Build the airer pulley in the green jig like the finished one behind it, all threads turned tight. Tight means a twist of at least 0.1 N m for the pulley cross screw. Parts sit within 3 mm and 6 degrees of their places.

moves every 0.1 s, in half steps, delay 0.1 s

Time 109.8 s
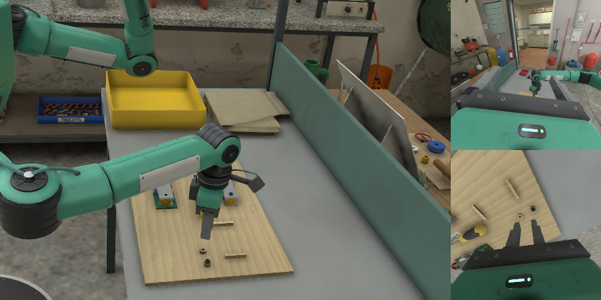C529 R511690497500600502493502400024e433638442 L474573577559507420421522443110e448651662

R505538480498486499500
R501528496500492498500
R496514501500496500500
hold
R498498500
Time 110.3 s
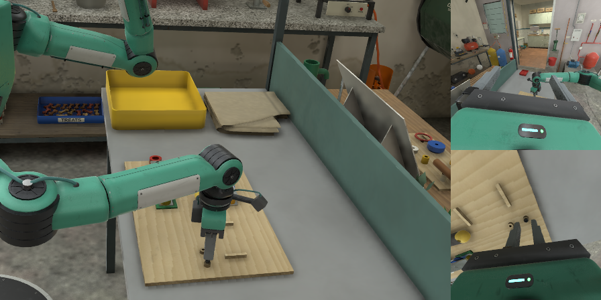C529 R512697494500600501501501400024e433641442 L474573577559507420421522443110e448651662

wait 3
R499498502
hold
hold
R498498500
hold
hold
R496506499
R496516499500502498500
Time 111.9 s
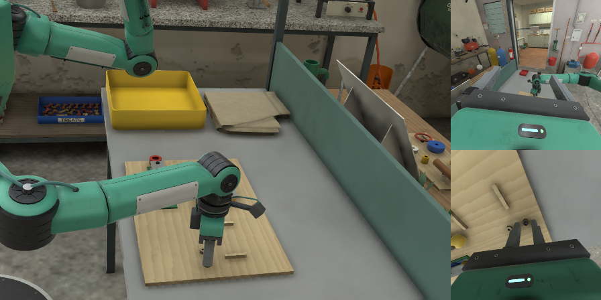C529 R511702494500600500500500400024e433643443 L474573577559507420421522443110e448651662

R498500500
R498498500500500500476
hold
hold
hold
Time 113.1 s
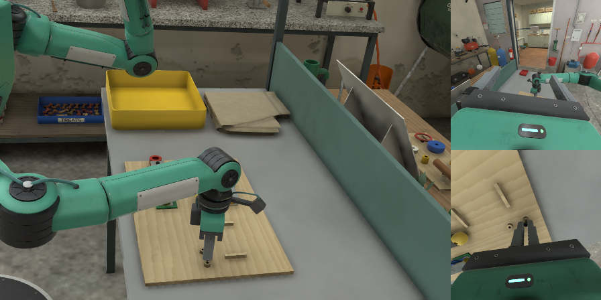C529 R511696494500600500504500400009e433640442 L474573577559507420421522443110e448651662

R478440536500470500500
R472456552500466500500
R464474564500466500500
R462490569500466500500
R462496569500464500500
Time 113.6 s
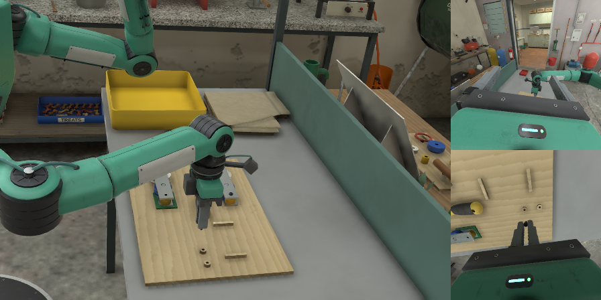C529 R504685508501600500534499406009e435636445 L474573577559507420421522443110e448651662

R462498571500466502500
R462498571500466502500
R462498569500466500500
R462498569502466500500
R462498569502466500500
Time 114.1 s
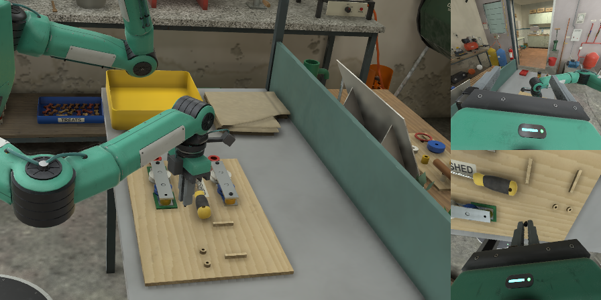C529 R493685527500600500563499423009e439636452 L474573577559507420421521443110e448651662

R462500569500464500500
R464504569500466500500
R466510562500468500500
R472518546500472500500
R481524530500476500500
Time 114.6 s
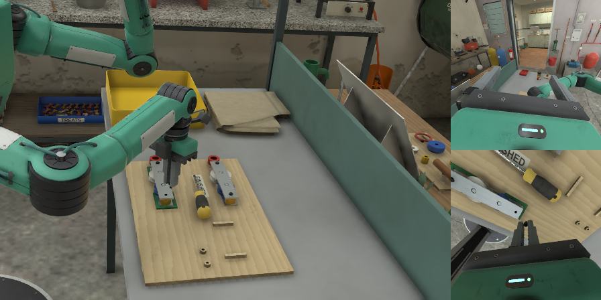C529 R483687545501600500585499447009e442638462 L474573577559507420421521443110e448651662

R491524513502484500500
R497520503502490500500
R498512499
R498504499
hold
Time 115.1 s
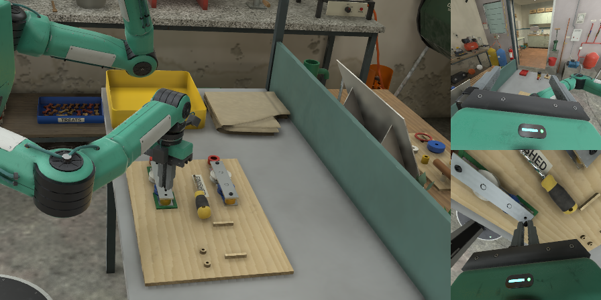C529 R482692548500600500590500457009e442640463 L474573577559507420421521443110e448651662

hold
hold
hold
R499498496
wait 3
R498500500
R497502505
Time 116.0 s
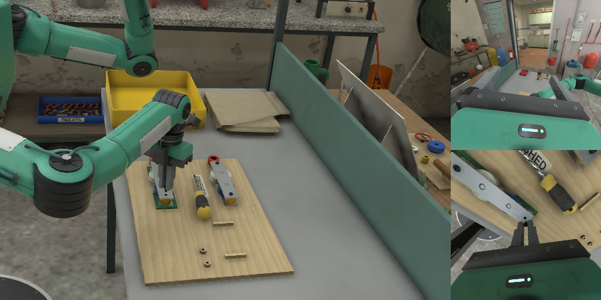C529 R482692548501600500590500456009e442640463 L474573577559507420421521443110e448651662

R498506507
R499508502
R498510500
R498508499
R498504499
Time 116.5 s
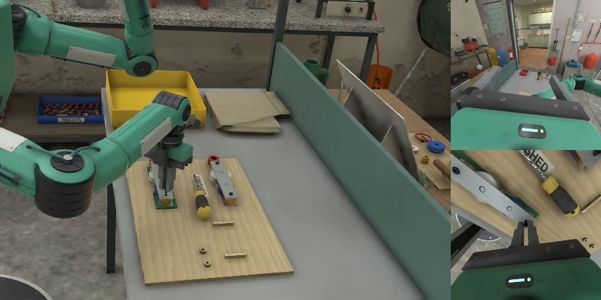C529 R482695549501600500590500456009e442641464 L474573577559507420421521443110e448651662

R498502499
R498502499
R498502499
R498502499
R498502499
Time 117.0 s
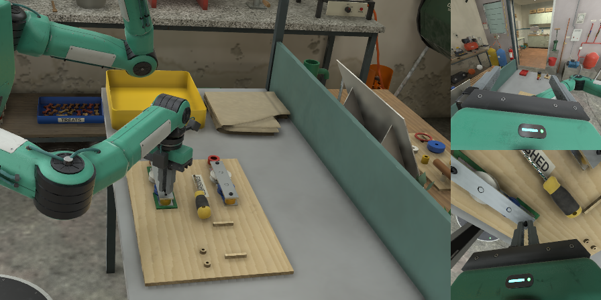C529 R482696549501600501590500456009e442642464 L474573577559507420421521443110e448651662

R498502499
R498502499
R498504499
R498504499
R495504497
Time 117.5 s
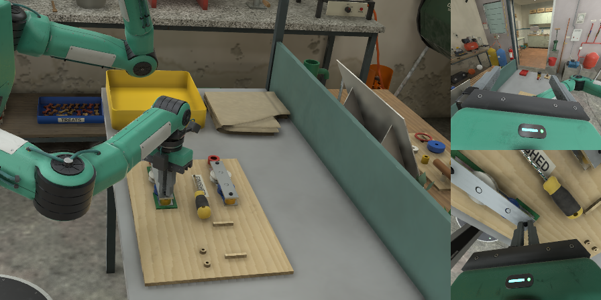C529 R482697549501600501590500456009e442642464 L475573577559507420421521443110e448651662

R496498499
hold
hold
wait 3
R496498499500524502500
R496500499500552502500
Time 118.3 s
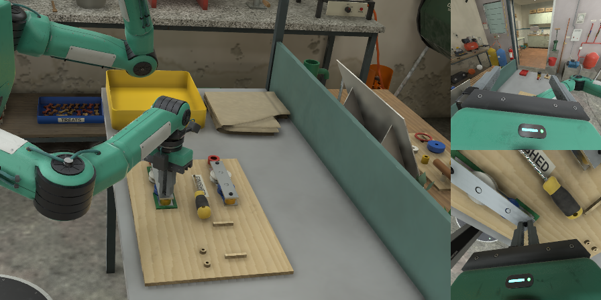C529 R482697549501600501587500450009e442643464 L474573577559507420421521443110e448651662

R496500499500576500500
R496500499500594500500
R496502499500604500500
R496502499500606500500
R495502497500606500500
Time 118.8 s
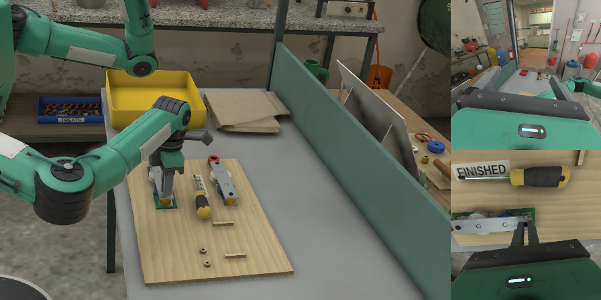C529 R482697549501600500517500402009e442646464 L474573577559507420421522443110e448651662

R495502497500604500500
R494502500500604500500
R494502500500606500500
R494504500502606501500
R493504498502604501500
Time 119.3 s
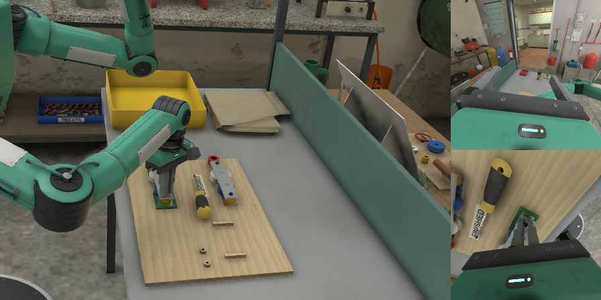C529 R482697549501600500427501432009e441651465 L474573577559507420421521443110e448651662

R493504498500606500500
R493504498498602500500
R493504498500586502500
R493504498500564502510
R493504498500534502508
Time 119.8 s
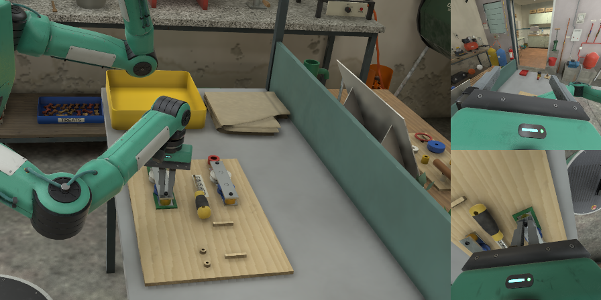C529 R482697549501600500400501509019e439656467 L474573577559507420421521443110e448651662

R498500499500508500500
R500496498500478500500
R498496500500448500500
R498498499500422500500
R498498499500402502500
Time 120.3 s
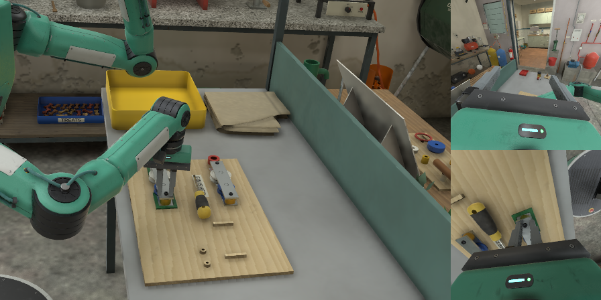C529 R482698549500600500403500477017e440654466 L474573577559507420421521443110e448651662

R498498499500394502500
R500498500500392500500
R500498500500392500500
R498496499500392500500
R498498499502392500500
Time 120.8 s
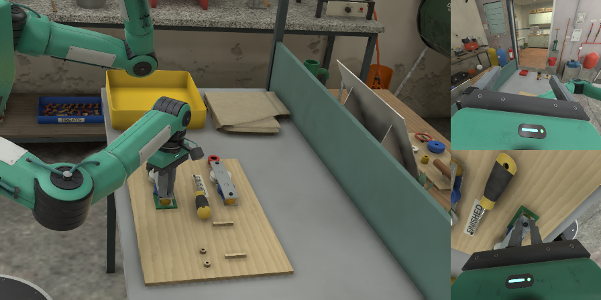C529 R482698549500600500469500405017e441648465 L474573577559507420421521443110e448651662

R500498498502392500500
R498498499500392500500
R498498499500394500500
R498498499500394500500
R498498499500392500500
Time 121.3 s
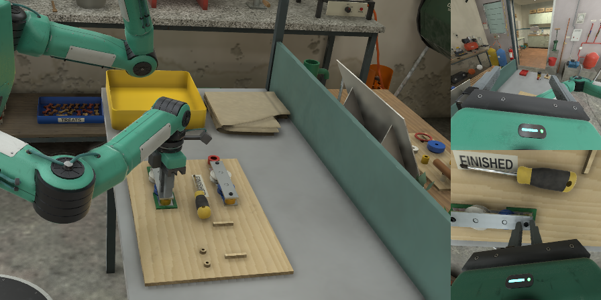C529 R482698549500600500565500424017e442643464 L474573577559507420421521443110e448651662

R498498499500392500500
R500496498500392500500
R498498499500392500500
R498498499500392500500
R498496499500392500500
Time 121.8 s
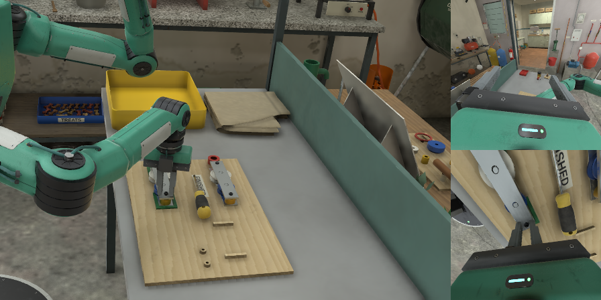C529 R482698549500600500598500518017e443639464 L474573577559507420421521443110e448651662

R498498499500392500500
R498500499498392500500
R498498499498392500500
R498496500500392502500
R498498499500392502500
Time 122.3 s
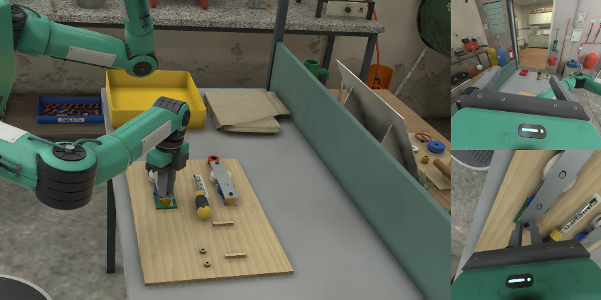C529 R482698549500600500535500594017e443636464 L474573577559507420421521443110e448651662

R498498499500392500500
R498498499500392500500
R498498499500392500500
R500498498500396500500
R500498498500414500500
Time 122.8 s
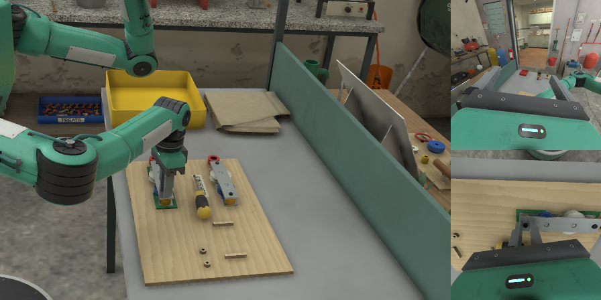C529 R482698549500600500438500578017e443634464 L474573577559507420421521443110e448651662

R498498499500436500500
R498498499500464500500
hold
hold
R498498500500500500483
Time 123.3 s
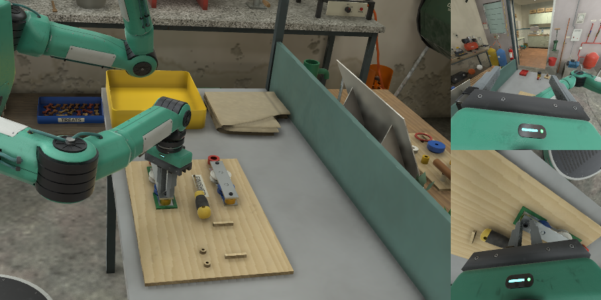C529 R482698549500600500417500556017e444633464 L474573577559507420421521443110e448651662

hold
R498498499
hold
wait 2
R496498499500526500500
R496498499500554500500
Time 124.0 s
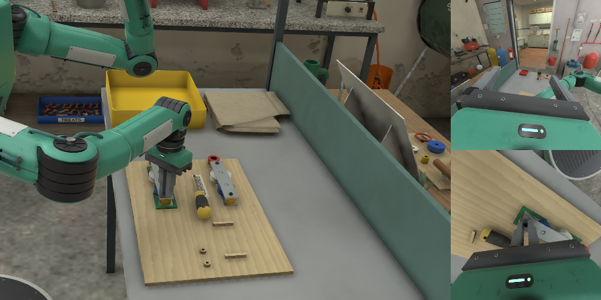C529 R482698549500600500422500562010e444633464 L474573577559507420421521443110e448651662

R496498499500580500500
R496498499500600500500
R496498499500606500500
R496498499500608500500
R496498499501610498500
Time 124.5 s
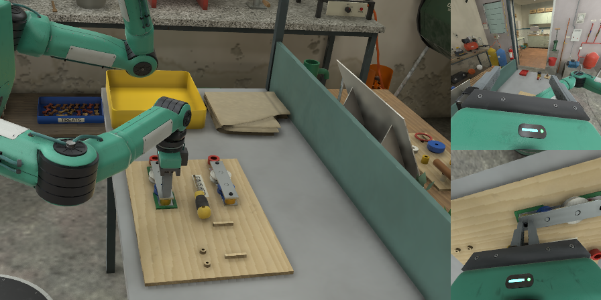C529 R482698549500600500500500600010e443635464 L474573577559507420421521443110e448651662

R496498499501608498500
R496498499500608500500
R496500499500610502500
R496500499502608500500e496524501
R496500499502608500500
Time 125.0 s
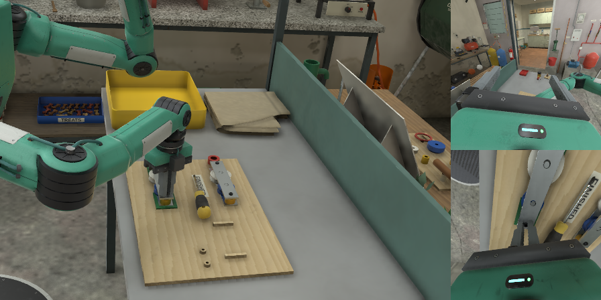C529 R482698549500600500586500551010e443638464 L474573577559507420421521443110e448651662

R496500499502610500500
R496500499500610500500
R496500499500610500500
R496500499500608500500
R496500499500608500500
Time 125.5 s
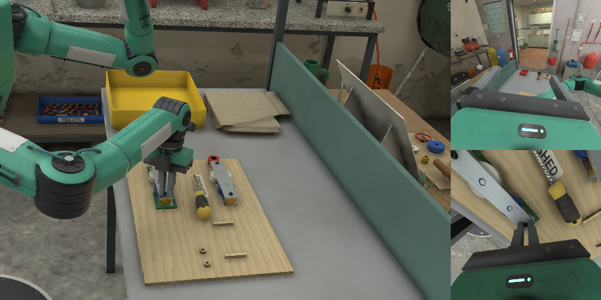C529 R482698549500600500588500452010e442642464 L474573577559507420421521443110e448651662

R496500499500608500500
R496500499500610500500
R496500499500610500500
R496500499500608500500
R496500499500608500500
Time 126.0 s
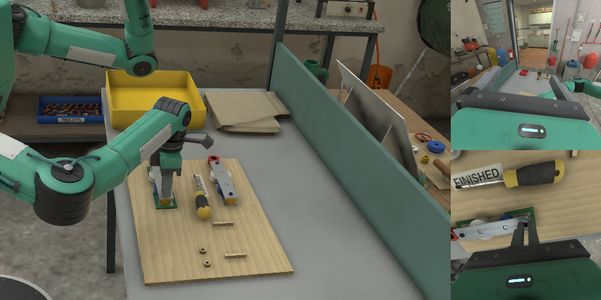C529 R482698549500600500504500400010e441647465 L474573577559507420421521443110e448651662

R495500497500610500500
R495500497500610500500
R495500497500608500500
R496500499500608500500
R496502499500610500500
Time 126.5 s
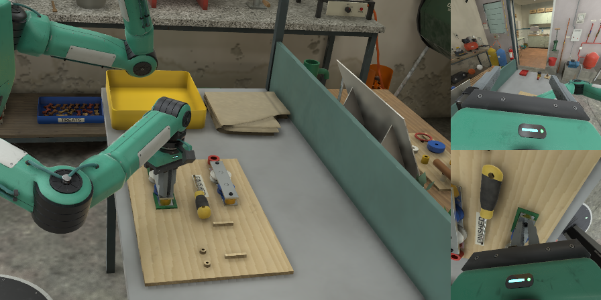C529 R482698549500600500416500445010e440652466 L474573577559507420421521443110e448651662

R493502498500606500500
R493502498500588500500
R495502497500566500510
R495502497500536502508
R495500497500512502500
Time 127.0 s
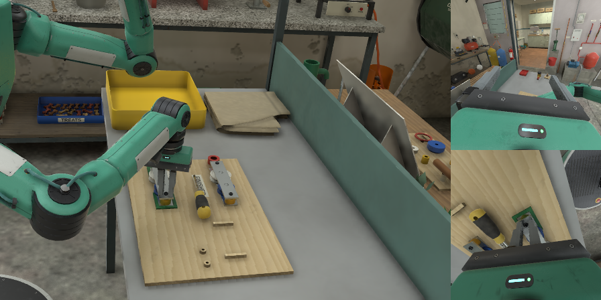C529 R482698549500600501401500513018e439656466 L474573577559507420421521443110e448651662

R498498499
R498498500500496500500
R498498500500474500500
R498498499500450500500
R499498496500422500500
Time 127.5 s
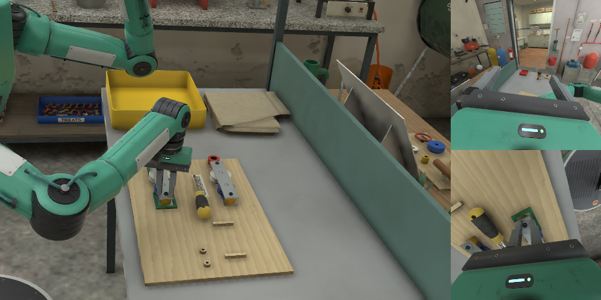C529 R482698549500600500400500494018e439655466 L474573577559507420421521443110e448651662

R498498499500402500500
R498498499500394500500
R498496500500392500500
R498498499500392500500
R500496498500392500500
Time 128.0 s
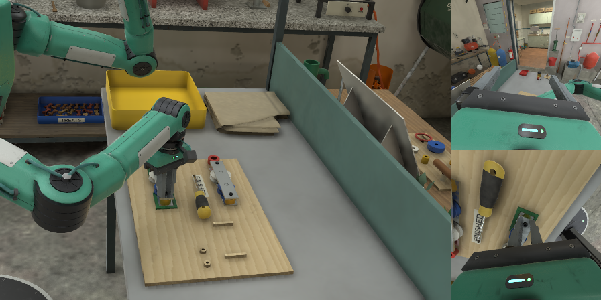C529 R482698549500600500451500413018e441649465 L474573577559507420421521443110e448651662

R498498499500392500500
R498498499500392500500
R498498499500392500500
R500498498500392500500
R500496498500394502500
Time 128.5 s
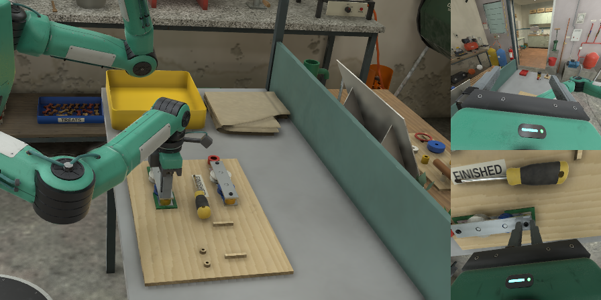C529 R482698549501600500550499413018e442644464 L474573577559507420421521443110e448651662

R498498499500394502500
R498498499500392500500
R498496499500392500500
R498498499500392500500
R498498499500392500500
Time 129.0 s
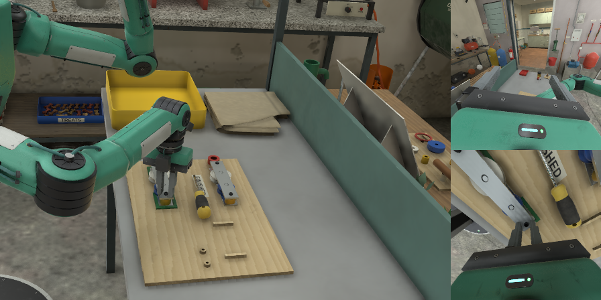C529 R482698549500600500600500498018e443640464 L474573577559507420421522443110e448651662

R498498499500392502500
R498498499500392502500
R498498500500394500500
R498498499500392500500
R498498499500392500500
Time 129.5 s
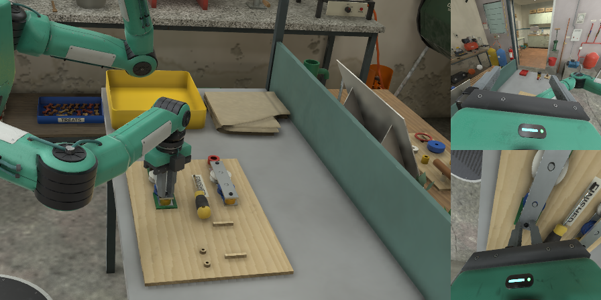C529 R482698549500600500553500585018e443636464 L474573577559507420421521443110e448651662

R500498498500394500500
R498498499500392500500
R498498499500392500500
R498498499500392500500
R498498499498394500500
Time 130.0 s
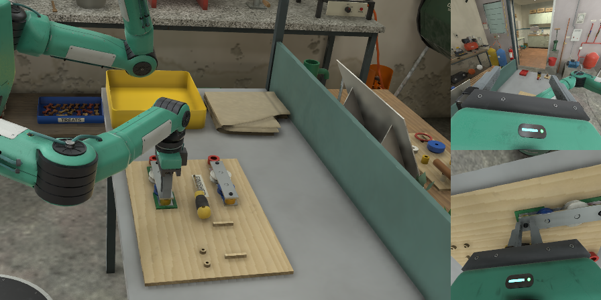C529 R482698549500600501455500589018e443634463 L474573577559507420421522443110e448651662

R498498500498412500500
R498496500500436500500
R500498498500466500500
R499498496500490500500
R498498499
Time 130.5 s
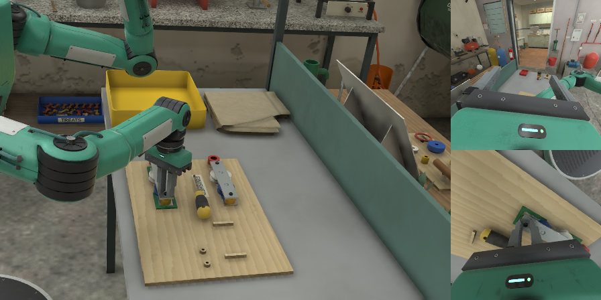C529 R482698549500600500417500556018e444633464 L474573577559507420421522443110e448651662

R498498499500500500482
hold
hold
hold
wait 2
R496498499500526500500
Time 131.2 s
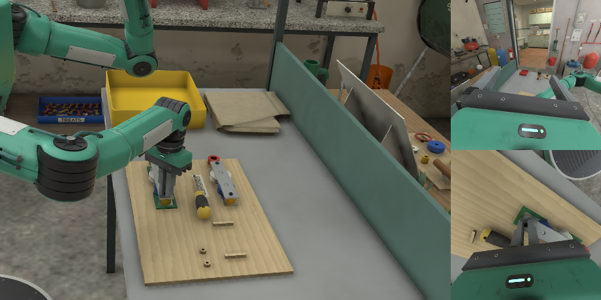C529 R482698549500600500417500556010e444633464 L474573577559507420421521443110e448651662

R496498499502554500500
R496498499502578500500
R496500499500598500500
R496500499500606500500
R496500499502608500500
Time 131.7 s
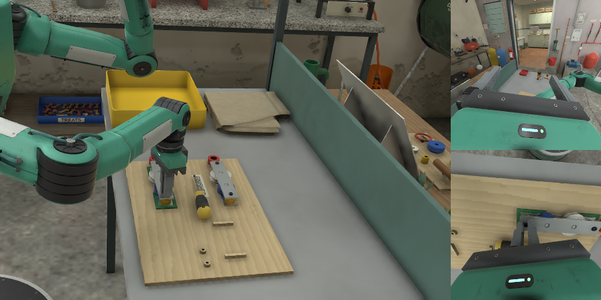C529 R482698549500600500469500595010e443634464 L474573577559507420421521443110e448651662

R496500499502610500500
R496500499500610500500
R496500499500608502500
R496500499502608500500
R496500499502610500500e499520502
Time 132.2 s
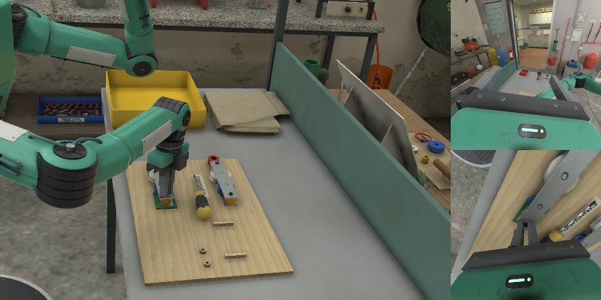C529 R482698549500600500566500575010e443637464 L474573577559507420421521443110e448651662

R496500499500608500500
R496500499500608500500
R496500499502608500500
R496500499502610500500
R496500499500610500500
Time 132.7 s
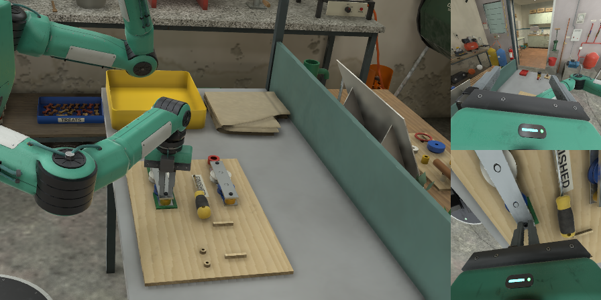C529 R482698549501600500598500482010e443641464 L474573577559507420421521443110e448651662

R496500499500608500500
R496500499500608500500
R495500497500608500500
R495500497500610500500e495526503
R496500499500608500500
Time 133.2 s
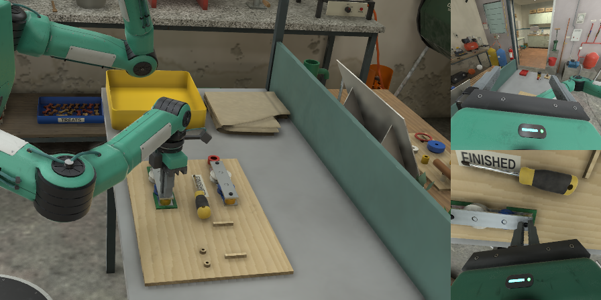C529 R482698549500600500535500406010e442645464 L474573577559507420421521443110e448651662

R496500499500608500500
R496500499502610500500
R496500499502610500500
R495502497500608500500
R493502498500608500500
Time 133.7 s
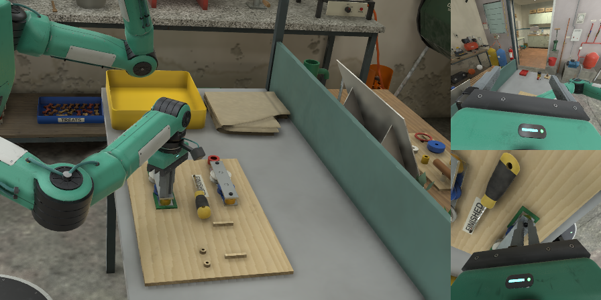C529 R482698549501600500437501422010e441651465 L474573577559507420421521443110e448651662

R494502500500608500500
R494502500500606502500
R494502500500588502500
R493502498500566502510
R493502498500536500508
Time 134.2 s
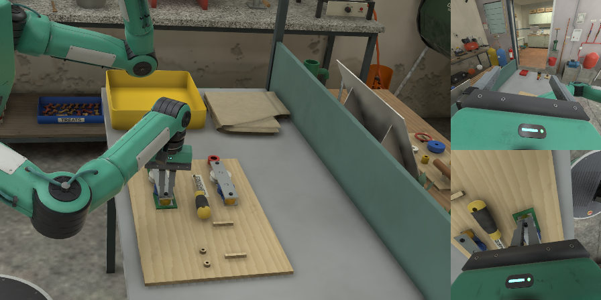C529 R482698549500600500400500503013e439656467 L474573577559507420421521443110e448651662

R498498499500508500500
R500498498500478500500
R500498498500450500500
R498498499500422500500
R498498500500400502500
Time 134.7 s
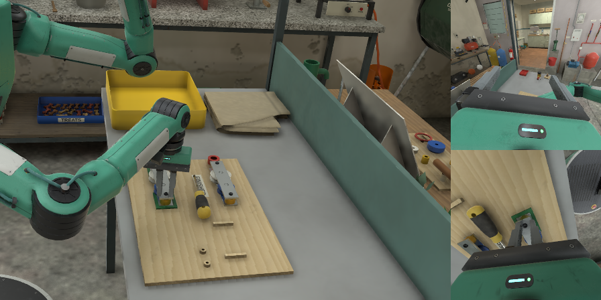C529 R482698549500600500401500486018e440654466 L474573577559507420421521443110e448651662

R498498499500394500500
R498498499500392500500
R498496499500392500500
R500496498500392500500
R498498499500392500500
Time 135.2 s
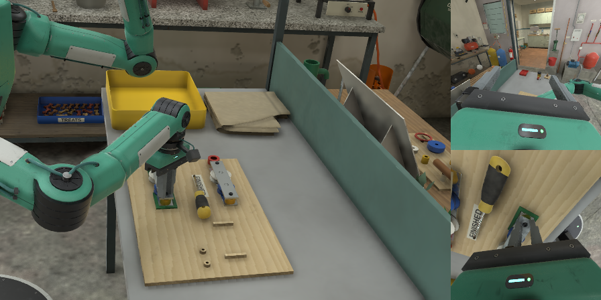C529 R482698549500600500460500408018e441648465 L474573577559507420421521443110e448651662

R498498499500394500500
R498498499500392502500
R500498498500392502500
R500496498500392500500
R498498499500392500500
